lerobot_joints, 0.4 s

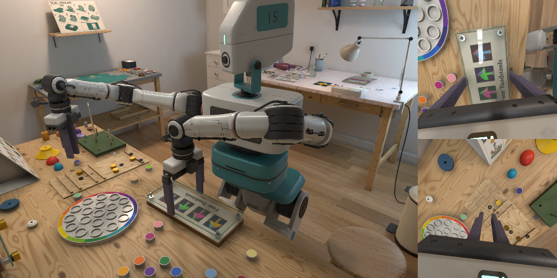R joints 104 66 -83 73 -90 111 71, 466 -501 128, 0 0 -100, -90 -44 0, 24. L joints 114 5 -103 100 -67 75 -3, 356 -49 42, 0 -2 -100, -100 4 0, 124. Torso joints 197. Base. Camera 907 479 617, -71 -55 -43, -60 80 -3
{"right_j1.pos": 104.2, "right_j2.pos": 66.4, "right_j3.pos": -82.7, "right_j4.pos": 73.4, "right_j5.pos": -90.1, "right_j6.pos": 111.3, "right_j7.pos": 71.3, "right_grip.pos": 19, "left_j1.pos": 114.4, "left_j2.pos": 4.9, "left_j3.pos": -103.2, "left_j4.pos": 99.8, "left_j5.pos": -66.9, "left_j6.pos": 75.1, "left_j7.pos": -3.1, "left_grip.pos": 97, "t1.pos": 197.0, "forward.pos": 0.0, "left.pos": 0.0, "turn_left.pos": 0.0}

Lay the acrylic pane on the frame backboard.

{"right_j1.pos": 104.2, "right_j2.pos": 66.4, "right_j3.pos": -82.7, "right_j4.pos": 73.4, "right_j5.pos": -90.1, "right_j6.pos": 111.3, "right_j7.pos": 71.3, "right_grip.pos": 19, "left_j1.pos": 114.4, "left_j2.pos": 4.4, "left_j3.pos": -103.2, "left_j4.pos": 98.9, "left_j5.pos": -66.7, "left_j6.pos": 75.5, "left_j7.pos": -3.5, "left_grip.pos": 87, "t1.pos": 197.1, "forward.pos": 0.0, "left.pos": 0.0, "turn_left.pos": 0.0}
